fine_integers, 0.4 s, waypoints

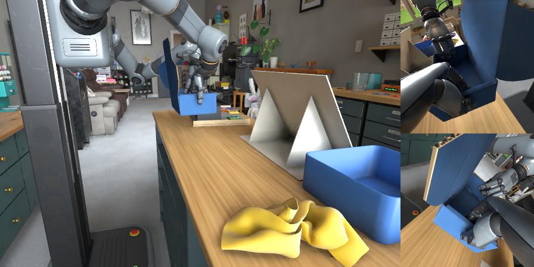R 422 -160 963, 0 1 -100, -4 100 0, 3, tips 16 38 123, 24 58 124, 6 57 124, -13 57 120. L 415 48 962, -38 -1 -92, -1 100 0, 3, tips 17 -34 123, 24 -53 125, 6 -54 124, -13 -55 120. Base. Camera 194 -1040 1096, 25 93 -27, 97 -26 -1
42165,-15984,96291,-628,31366,78,297,1647,3810,12321,2449,5779,12386,560,5735,12399,-1347,5690,12020,41530,4786,96183,134,-27514,51,318,1734,-3368,12320,2398,-5264,12454,560,-5407,12430,-1328,-5466,11982,0,0,0

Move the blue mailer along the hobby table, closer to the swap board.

42266,-15989,90998,-586,31358,86,0,2263,7321,10513,2251,3608,11303,560,4377,11646,-1347,5181,11812,41600,4767,90919,171,-27480,13,0,2479,-7072,10420,2207,-2476,10800,560,-4701,12111,-1327,-5148,11860,-7,0,0
